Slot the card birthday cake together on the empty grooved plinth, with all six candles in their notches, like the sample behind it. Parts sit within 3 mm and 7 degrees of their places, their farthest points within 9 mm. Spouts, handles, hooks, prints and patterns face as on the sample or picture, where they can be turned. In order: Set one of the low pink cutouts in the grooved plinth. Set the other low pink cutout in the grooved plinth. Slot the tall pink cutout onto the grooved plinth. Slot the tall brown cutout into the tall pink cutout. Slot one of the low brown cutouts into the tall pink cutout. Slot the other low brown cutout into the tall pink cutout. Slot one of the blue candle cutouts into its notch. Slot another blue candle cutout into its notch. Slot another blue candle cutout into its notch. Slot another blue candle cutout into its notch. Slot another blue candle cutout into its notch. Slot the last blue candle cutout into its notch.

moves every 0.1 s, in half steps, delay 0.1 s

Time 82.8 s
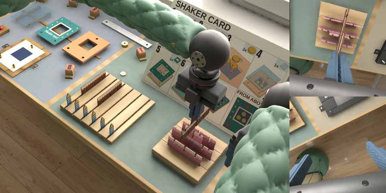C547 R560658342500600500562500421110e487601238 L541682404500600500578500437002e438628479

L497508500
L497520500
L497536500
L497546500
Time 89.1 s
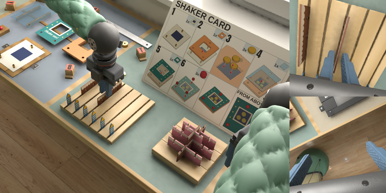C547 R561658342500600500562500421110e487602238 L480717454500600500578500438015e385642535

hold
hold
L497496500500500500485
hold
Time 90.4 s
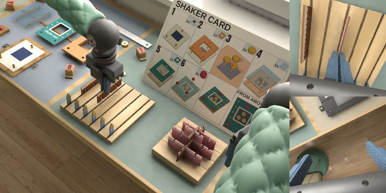C547 R561658342500600500562500421110e487602238 L480711454500600500578500438002e385641535

L504416495e507462488
L521422484e526468477
L541434466
L560458448
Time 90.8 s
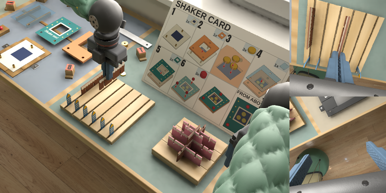C547 R560658342500600500562500421110e487602238 L484695451500600500578500438002e386631533

L575476437
L580492434501502498500e593500437
L582496435e591502433
L580496434e588508430
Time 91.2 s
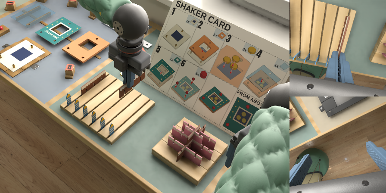C547 R561658342500600500562500421110e487602238 L500691437499600500578501437002e402628521

L580498434e586514426
L579498435e582512422
L579498435e579514420
L575498440498502499500e572518422
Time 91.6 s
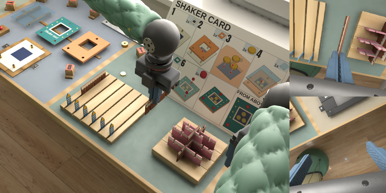C547 R561658342500600500562500421110e487602238 L519691423499600501578501437002e420629505

L568498445e565518424
L553496458
L535496469
L518496484
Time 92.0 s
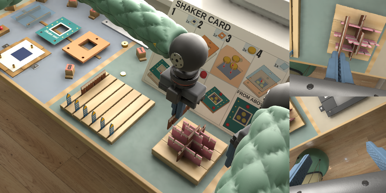C547 R561658342500600500562500421110e487601238 L533691411499600500577501437002e432630491

L506496492
hold
hold
hold
L497508500
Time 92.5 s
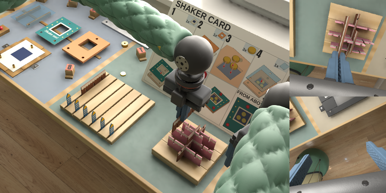C547 R560658342500600500562500421110e487601238 L535691410500600500577500436002e434631488

L499520502
L499538502
L497548500
L497554500
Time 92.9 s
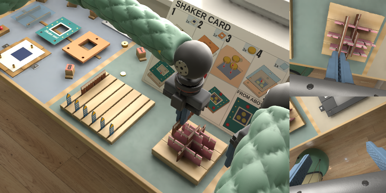C547 R561658342500600500562500421110e487601238 L535695410500600500577500436002e435633488

L497548500
L497540500
L497528500501500498500
L497524500
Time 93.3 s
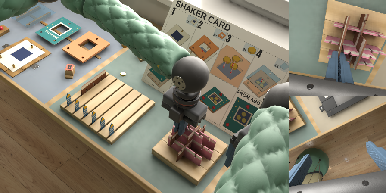C547 R561658342500600500562500421110e487601238 L535707410500600500577500437002e436639489

L496524499
L497524500
L497520500
L497514500
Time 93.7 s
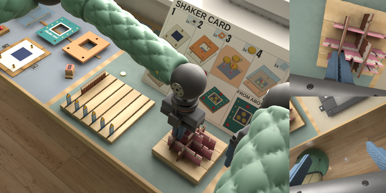C547 R561658342500600500562500421110e487601238 L535712410500600500577500437002e436642489

L497510500
hold
hold
hold
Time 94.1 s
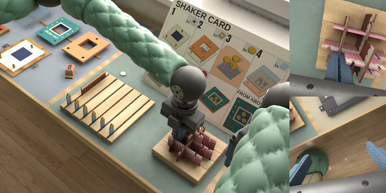C547 R560658342500600500562500421110e487601238 L535713410500600500577500437002e436643489

L497502500500500500513
L497498500
hold
hold
hold
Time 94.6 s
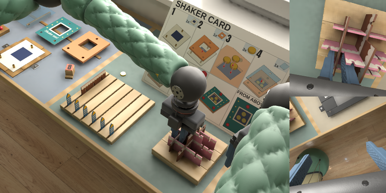C547 R561658342500600500562500421110e487601238 L535714410500600500577500437015e436643489

hold
hold
hold
L497490500
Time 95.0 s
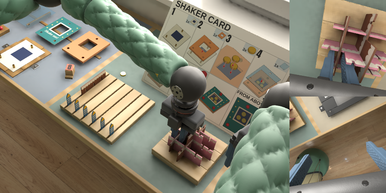C547 R560658342500600500562500421110e487601238 L535714410500600500577500437015e436643489

L497480500
L497460500e506484487
L497444500
L494434501
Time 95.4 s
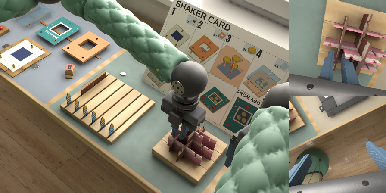C547 R561658342500600500562500421110e487602238 L535708410500600500577500437015e436640489

L491440505
L476460519
L458478533
L438490547
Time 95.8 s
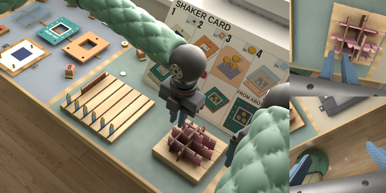C547 R561658342500600500562500421110e487601238 L533698412500600500577500437015e433634491

L423494559
L417496564
L418498562e442496561
L418500562
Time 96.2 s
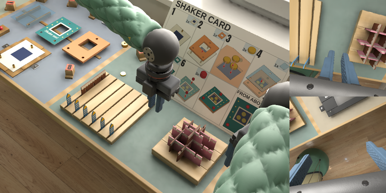C547 R560658342500600500562500421110e487602238 L515697425501600500577499437015e421632506

L420498564
L418496565
L417496564500498500500
L418498562
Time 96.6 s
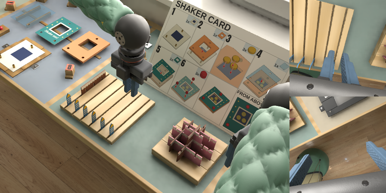C547 R561658342500600500562500421110e487602238 L498697439501600500577499437015e404631521

L421502562e428504547
L420512564
L418520562
L426526556
